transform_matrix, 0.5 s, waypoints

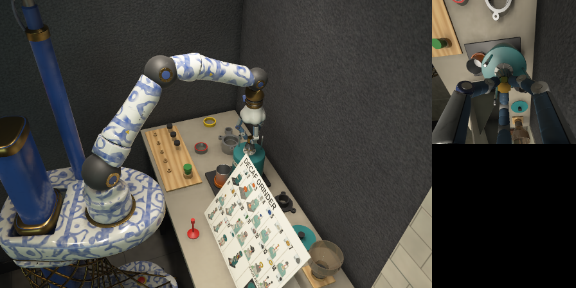R 546 258 1026, 1 -1 -100, 94 -34 1, 19, tips 0 -17 145, 15 8 146, -15 9 145. Base. Camera 330 -799 1957, 6 74 -67, 100 -6 2
matrix: 0.339 0.941 0.006 0.546 0.941 -0.339 -0.009 0.258 -0.006 0.009 -1.000 1.026; gripper: 0.019; thumb: 0.000 -0.017 0.145; index: 0.015 0.008 0.146; middle: -0.015 0.009 0.145
base: 0.000 0.000 0.000

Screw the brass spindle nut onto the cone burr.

matrix: 0.989 0.149 0.008 0.546 0.149 -0.989 -0.011 0.257 0.006 0.012 -1.000 1.027; gripper: 0.004; thumb: 0.000 -0.002 0.138; index: -0.007 -0.001 0.133; middle: 0.003 -0.004 0.133
